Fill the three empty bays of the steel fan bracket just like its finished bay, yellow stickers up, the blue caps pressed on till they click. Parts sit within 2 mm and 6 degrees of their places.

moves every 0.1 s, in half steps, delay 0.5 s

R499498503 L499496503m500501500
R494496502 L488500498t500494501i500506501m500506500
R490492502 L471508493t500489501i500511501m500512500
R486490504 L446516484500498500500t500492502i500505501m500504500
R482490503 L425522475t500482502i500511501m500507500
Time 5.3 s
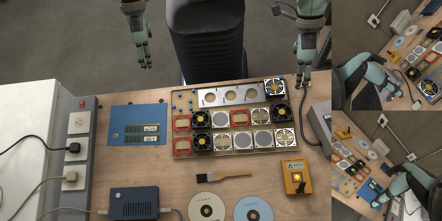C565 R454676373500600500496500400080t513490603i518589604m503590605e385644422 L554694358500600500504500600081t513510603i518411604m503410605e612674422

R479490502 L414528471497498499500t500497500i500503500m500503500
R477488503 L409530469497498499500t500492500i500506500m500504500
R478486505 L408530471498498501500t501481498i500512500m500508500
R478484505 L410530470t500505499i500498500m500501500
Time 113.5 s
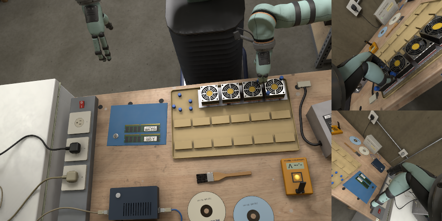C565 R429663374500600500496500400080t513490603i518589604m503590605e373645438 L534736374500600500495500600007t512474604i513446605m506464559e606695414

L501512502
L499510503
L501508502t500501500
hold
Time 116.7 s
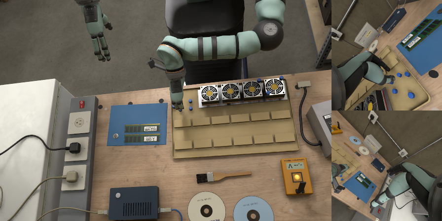C565 R429663374500600500496500400080t513490603i518589604m503590605e373645438 L464741359501600500495500600007t512475605i513446605m506464562e538700391

L504518500
L503520501
L503520501
hold
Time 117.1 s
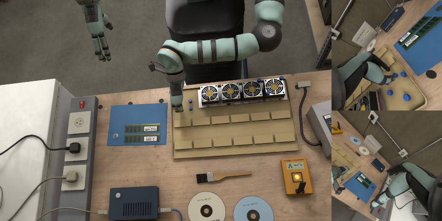C565 R429663374500600500496500400080t513490603i518589604m503590605e373645438 L464744359500600499495501600007t512475605i513446605m506464562e538702391

L502502504
hold
hold
L503496501
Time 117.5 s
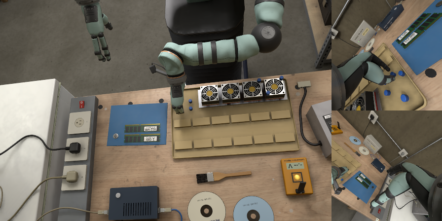C565 R429663374500600500496500400080t513490603i518589604m503590605e373645438 L464748358500600499495501600007t512475605i513446605m506464562e538704392

hold
hold
L504494500
hold
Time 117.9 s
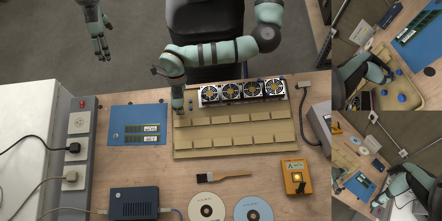C565 R429663374500600500496500400080t513490603i518589604m503590605e373645438 L464750358500600499495501600007t512475605i513446605m506464562e538705392

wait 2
Lt500495500i500505500
Lt501495499i501505499
Lt500497500i500503500
Lt500498499i500502499
Lt500494498i501506498m500500498
Lt501496499i501505499m500500497
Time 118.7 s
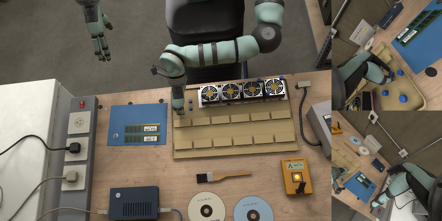C565 R429663374500600500496500400080t513490603i518589604m503590605e373645438 L464750358500600499495501600007t512475605i513446605m506464562e538705392

Lt500496499
L503494501m500500497
L503480501i500503499
L503460503
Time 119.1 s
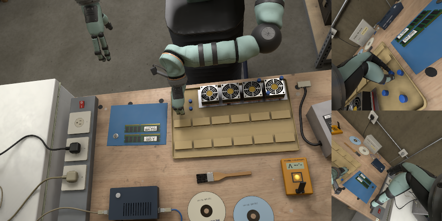C565 R429663374500600500496500400080t513490603i518589604m503590605e373645438 L464750358500600499495501600003t513472605i513449605m506464562e538705392

L514440503
L532420504
L559428506502500499500
L587456507t501495499i501505499m500500499
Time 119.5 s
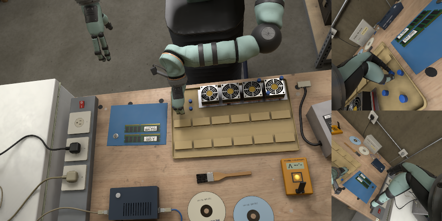C565 R429663374500600500496500400080t513490603i518589604m503590605e373645438 L464749358500600499495501600002t513471604i513451605m506463559e538705392

L604480506
L609492507t501494498i501506498m500500498
L610498508t501493498i501507498
L610498508m500500498
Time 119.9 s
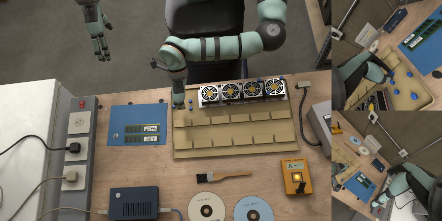C565 R429663374500600500496500400080t513490603i518589604m503590605e373645438 L468737358500600499495501600002t512471604i513450605m506463558e542699390

L610500508m500499498
L608502509
L592508507
L565520505e554518536
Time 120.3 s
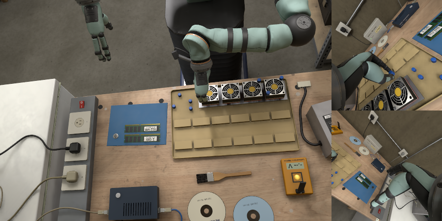C565 R429663374500600500496500400080t513490603i518589604m503590605e373645438 L489731359499600499495501600001t513471604i513451606m506463557e562696390

L538520504e529520523
hold
hold
hold
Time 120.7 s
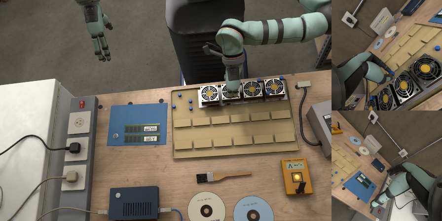C565 R429663374500600500496500400080t513490603i518589604m503590605e373645438 L512732361499600499495501600001t513471604i513451606m506462554e585696398

hold
hold
hold
L501498502
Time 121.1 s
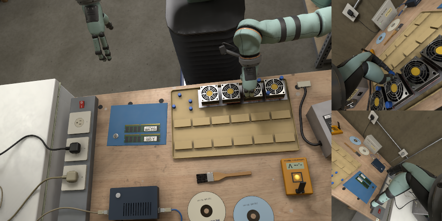C565 R429663374500600500496500400080t513490603i518589604m503590605e373646438 L522735361500600500495500600002t513471604i513451606m506462554e593699403

L499498503
hold
hold
hold
L501498502
